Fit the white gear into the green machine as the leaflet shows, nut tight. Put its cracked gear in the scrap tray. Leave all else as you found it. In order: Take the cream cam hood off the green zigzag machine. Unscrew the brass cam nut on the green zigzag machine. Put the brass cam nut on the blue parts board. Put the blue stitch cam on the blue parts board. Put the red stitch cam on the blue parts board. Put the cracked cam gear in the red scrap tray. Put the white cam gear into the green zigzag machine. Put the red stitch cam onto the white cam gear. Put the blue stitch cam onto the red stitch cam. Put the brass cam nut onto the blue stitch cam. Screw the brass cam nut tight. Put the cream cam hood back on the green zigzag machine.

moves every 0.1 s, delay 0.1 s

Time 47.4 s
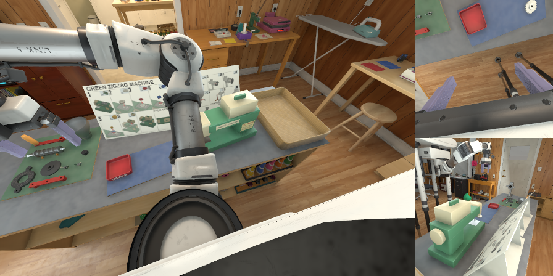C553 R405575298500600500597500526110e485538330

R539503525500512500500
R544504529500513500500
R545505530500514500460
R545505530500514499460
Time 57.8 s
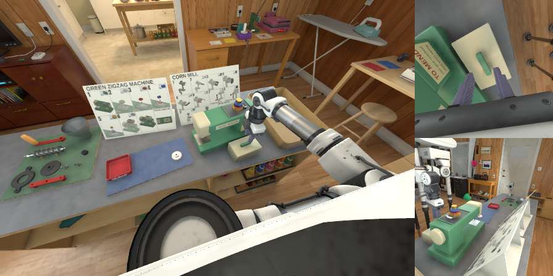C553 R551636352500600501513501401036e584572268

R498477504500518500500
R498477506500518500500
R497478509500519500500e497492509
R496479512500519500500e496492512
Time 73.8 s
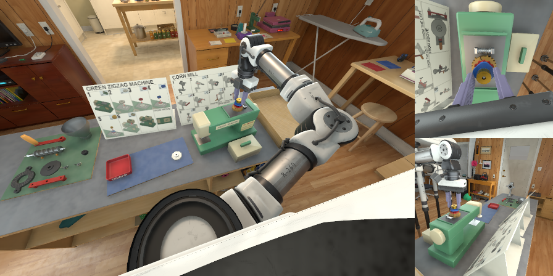C553 R539609386500600500553500415035e568563301

R500500500500555500500
R500500500500555500500
R500500500500554500500
R500500500500554500500
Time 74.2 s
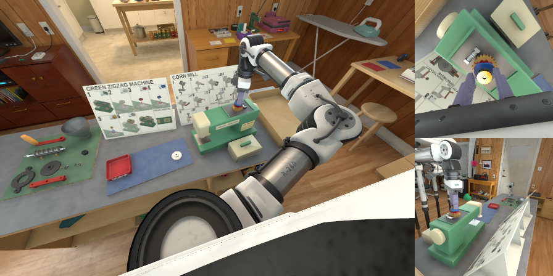C553 R539609386500600500473500404035e567561301

R500500500500555500500
R500500500500555500500
R500500500500555501500e501499498
R500500500500555500500
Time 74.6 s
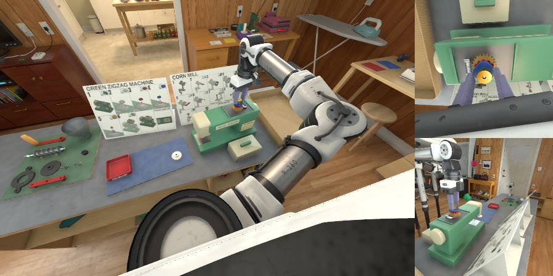C553 R539609386500600500411500454035e567558301

R500500500500555500500
R499500500500555500500
R500499500500555500500
R500500500500554500500
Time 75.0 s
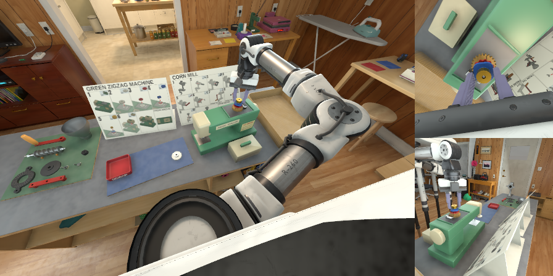C553 R539609386500600500406500535035e567557300

R500500500500554500500
R500500499500555501500
R500500500500555501500
R500499500499555500500
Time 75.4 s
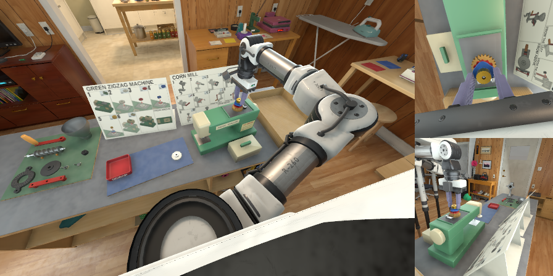C553 R539609386500600500462500592035e566553300

R500500500499555500500
R500500500500555500500
R500500500500554500500
R500499500500554500500e497493500
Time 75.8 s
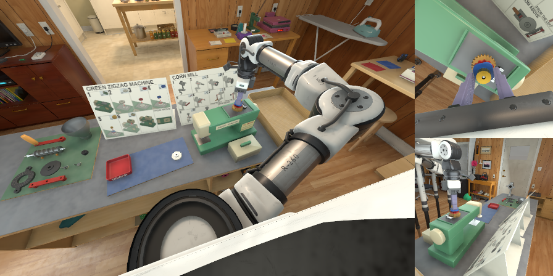C553 R539609386500600500542500591035e565549299

R499500500500543501500
R500500500500521501500
hold
R500500500
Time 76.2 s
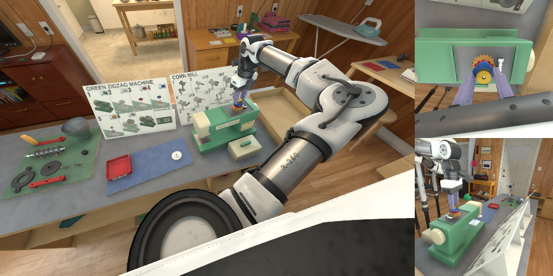C553 R539609386500600500580500560035e564546299

hold
R500500500500500500465
R500500500
hold
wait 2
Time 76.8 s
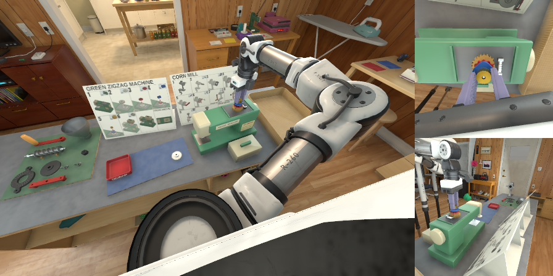C553 R539609386500600500580500560025e564546299

hold
R500500500500487500500
R500499500500465499500
R500498500500451499500
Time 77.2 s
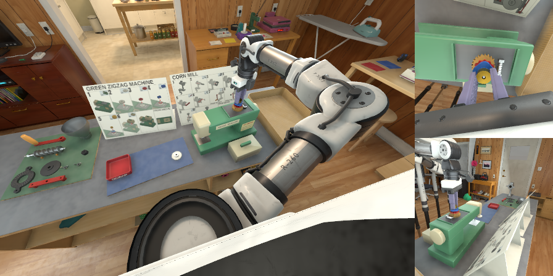C553 R539609386500600500570500571024e564547299

R500498500500446500500
R500498500501445500500
R500498500501445500500
R500498500501445500500
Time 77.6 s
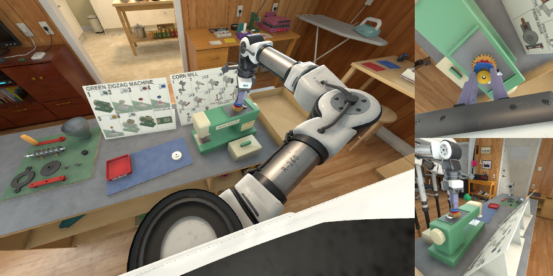C553 R539609386500600499497501600024e565550299

R500498500501445500500
R500498500501446500500
R500498500501446500500
R500498500501445500500
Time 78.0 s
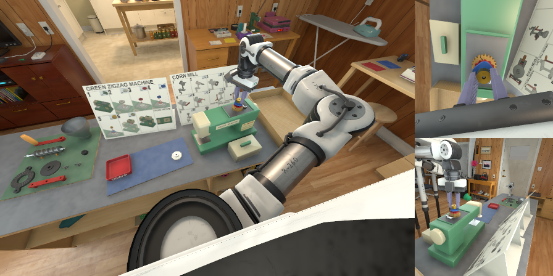C553 R539609386500600499425501566024e566554300

R500498501501445500500
R500498501501445500500
R500498501501445501500
R500498500501445501500
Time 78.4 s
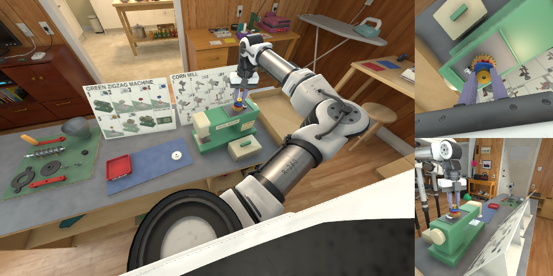C553 R539609386501600499401501489024e567557301

R500498500501445501500
R500498500501445500500
R500498500501445500500
R500498500501445500500
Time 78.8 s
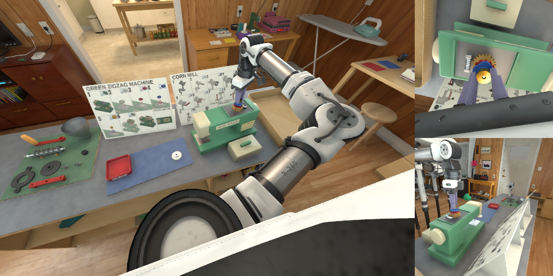C553 R539609386500600500441500419024e567559301

R500498500501445500500
R500498500501445500500
R500498500501445500500
R500498500501445500500
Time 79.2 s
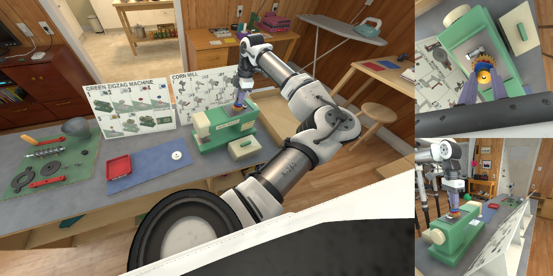C553 R539608386500600500519500402024e568562301

R500498500501445500500
R500498500501446500500
R500498500501446500500
R500498500501445500500
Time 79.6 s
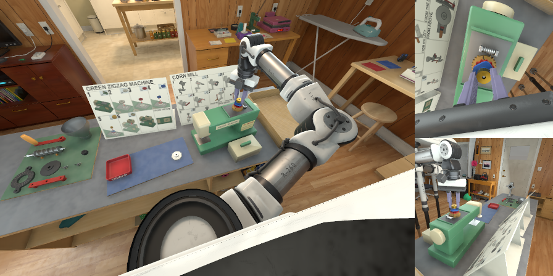C553 R539608386500600500585500447024e568563301

R500498500500445500500
R500498500500457500500
R500498500500479500500
hold
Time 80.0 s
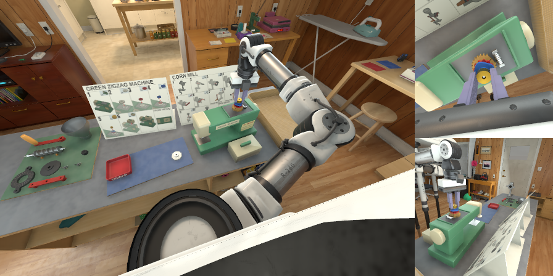C553 R539608386500600500599500513024e568565302

hold
R500498500500500500511
hold
hold
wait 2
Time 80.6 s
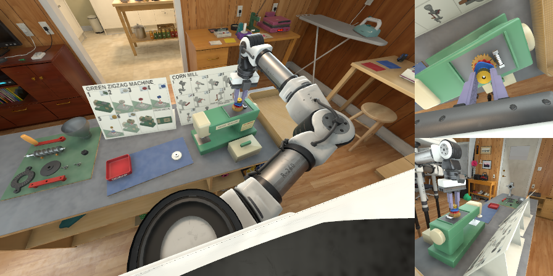C553 R539608386500600500599500515031e568565302

hold
R500501500500504500500
R500501500500523500500
R500501500500543500500
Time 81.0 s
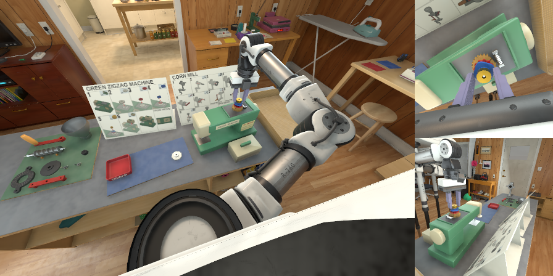C553 R539608386500600500600500508035e568564302

R500502500500553501500
R501502500500555501500e501500499
R501500500500555500500
R500500500500555500500
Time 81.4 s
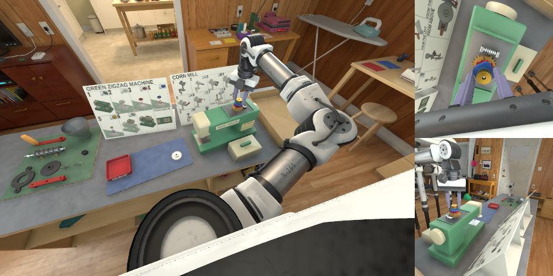C553 R539609386500600500576500435035e568564301

R499500500500555500500
R500500500499555500500
R500500500499554501500
R500500500500554500500
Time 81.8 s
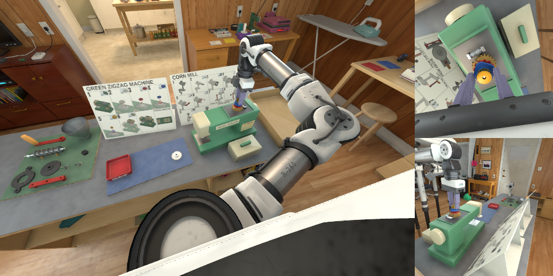C553 R539609386500600500504500400035e568562301

R500500499500555500500e501498498
R500500500500555500500
R500500500500555500500
R500499500500555500500
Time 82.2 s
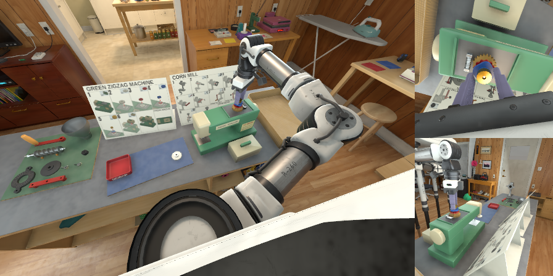C553 R539609386500600500429500429035e568561301

R500499500500555500500
R500500500500555500500
R500500500500554500500
R500500500500554500500
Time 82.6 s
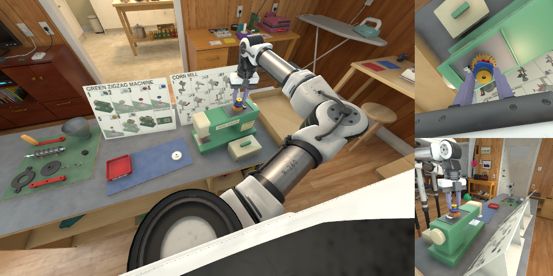C553 R539609386500600500400500504035e567558301

R500500500500555500500
R500500500500555501500
R500500500500555501500
R500500500499555500500e499497499
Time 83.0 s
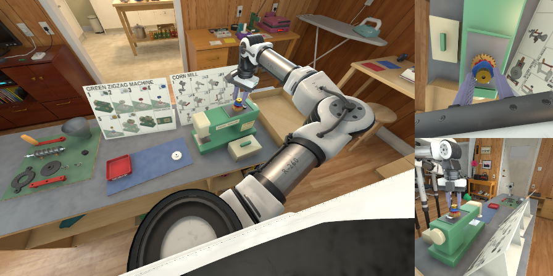C553 R539609386500600500435500576035e567554300

R500500500499555500500
R500500500500554500500
R500499500500554500500
R499500500500555500500
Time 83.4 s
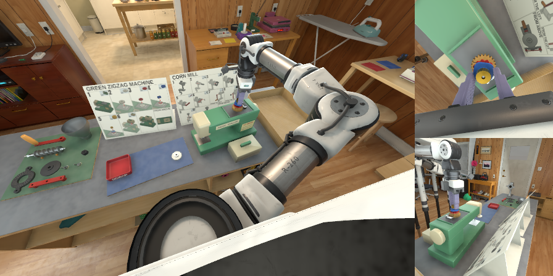C553 R539609386500600500511500599035e566552300

R500500501500555500500
R500500500499551501500
R500500500500532501500
R500500500500511500500
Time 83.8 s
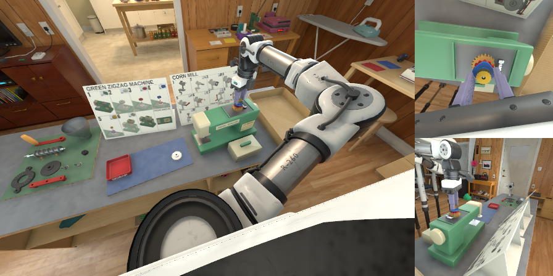C553 R539609386500600500577500564035e564547299

hold
hold
R500500500500500500465
hold
hold
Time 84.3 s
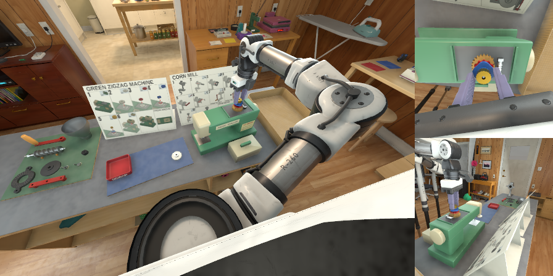C553 R539609386500600500580500561035e564547299

hold
hold
hold
R500500500500496500500
R500499500500477500500
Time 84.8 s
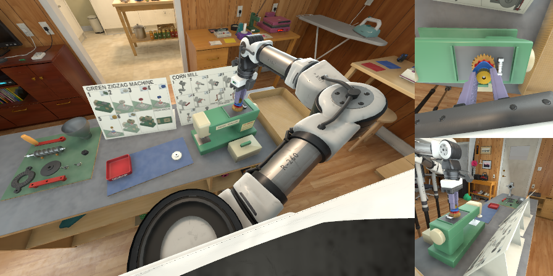C553 R539609386500600500580500561024e564547299

R500499500500457500500
R500498500501447500500
R500498500501445500500
R500498500501445500500
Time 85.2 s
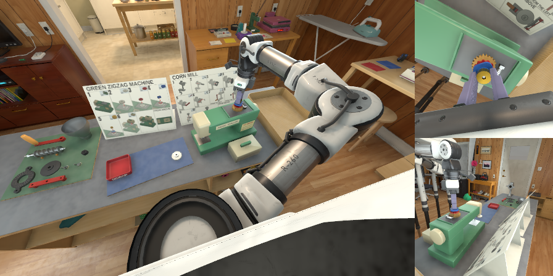C553 R539609386500600500537501593024e565550299

R500498500501445500500
R500498501501445500500
R500498501501446500500
R500498501501446500500
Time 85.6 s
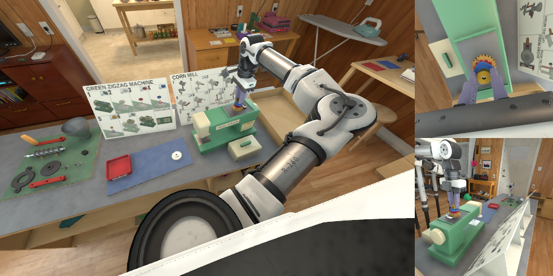C553 R539609386500600499456501590024e566553300

R500498501501445500500
R500498501501445500500
R500498501501445500500
R500498501501445501500
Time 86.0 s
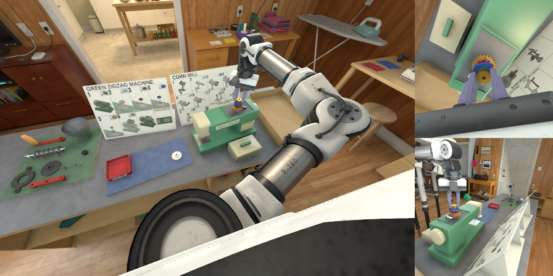C553 R539609386501600499404501530024e567556301

R500498501501445501500
R500498501501445501500
R500498501501445501500
R500498501501445501500
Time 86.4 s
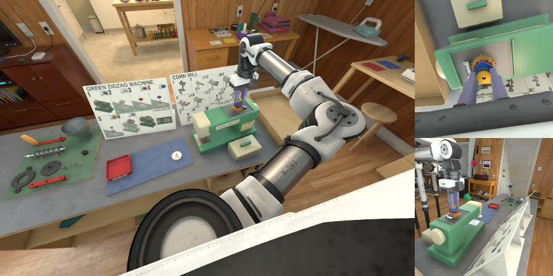C553 R539609386501600499414500450024e567559301

R500498501501445501500
R500498501501445500500
R500498501501445500500
R500498500501446500500
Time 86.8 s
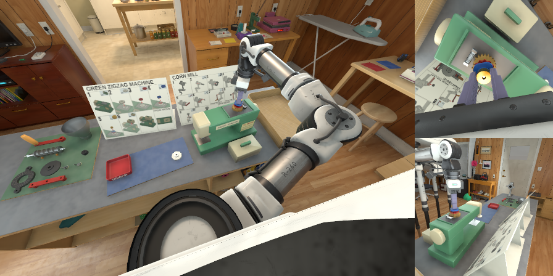C553 R539609386500600500479500402024e568561301

R500498500501446500500
R500498500501445500500
R500498500501445500500
R500498500500445500500
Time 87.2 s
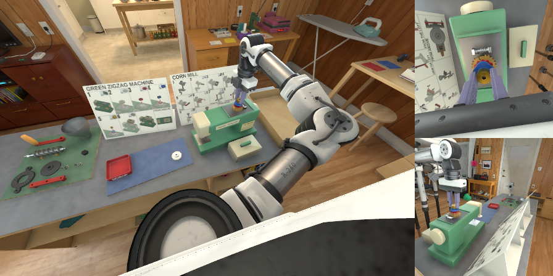C553 R539608386500600500557500418024e568563301

R500498500500445500500
R500498500501445500500
R500498500501449500500
R500498500500468500500
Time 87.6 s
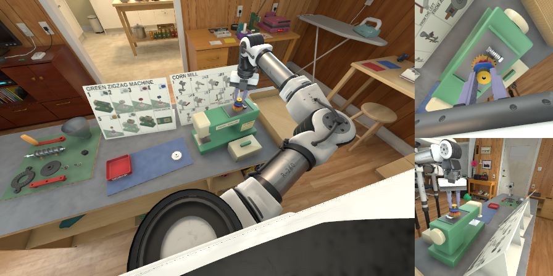C553 R539608386500600500599500486024e568565302

hold
R500498500500498500500
hold
hold
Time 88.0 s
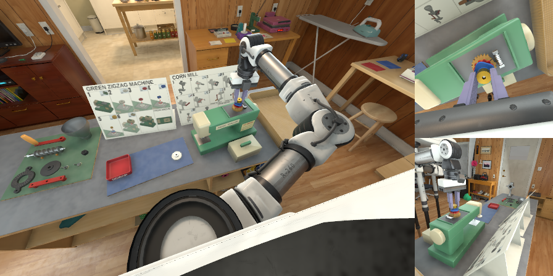C553 R539608386500600500599500515024e568565302

R500498500500500501511
hold
hold
R500499499500500500500
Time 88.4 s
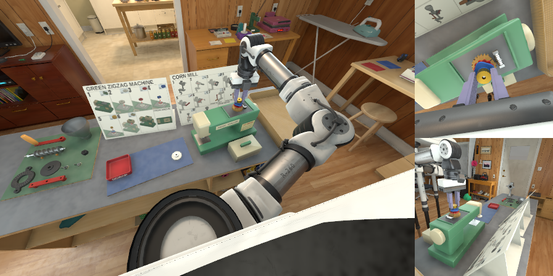C553 R539608386500600500599500515033e568565302

R500501500500504500500
R500501500500523500500
R500501500500543500500
R500502500500553500500e500502501
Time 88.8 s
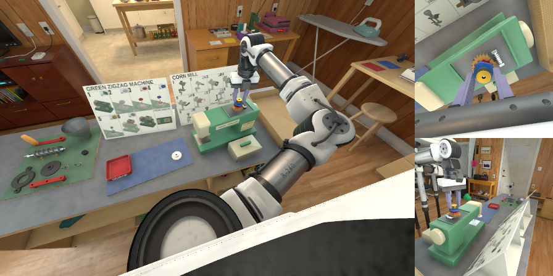C553 R539608386500600500600500500035e568565302

R500502500499555500500
R500501500499555501500
R500500500500554500500
R500500499500554500500
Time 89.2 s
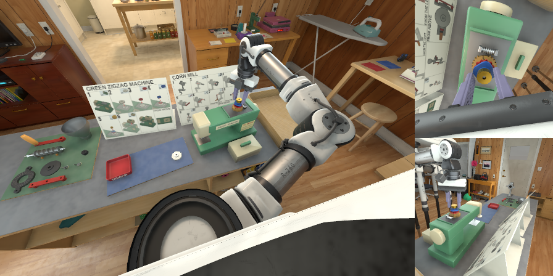C553 R539608386500600500569500428035e568564302

R500500500500555500500
R500500500500555500500
R500500500500554500500
R500500500500555500500
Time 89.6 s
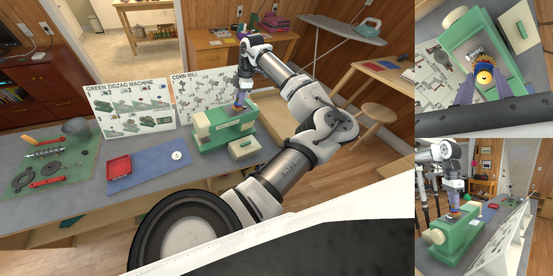C553 R539609386500600500494500400035e568562301

R500500500500555501500
R500499500500554501500
R500499500500554500500
R500500500500555500500
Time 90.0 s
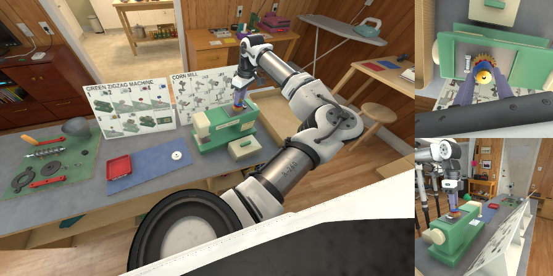C553 R539609386500600500423500436035e568560301

R500500500499555500500
R500500500499555500500
R500500500500555500500
R500500500500554500500e500497499
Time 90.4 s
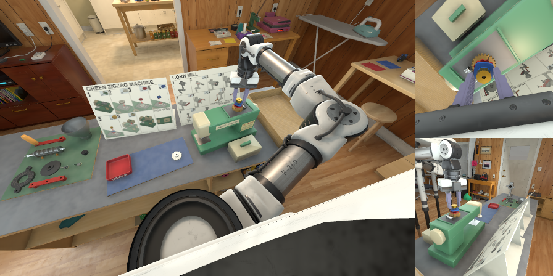C553 R539609386500600500401500513035e567557301

R500500500500554500500
R500500500500555500500
R500500500500555500500
R500499500500554500500
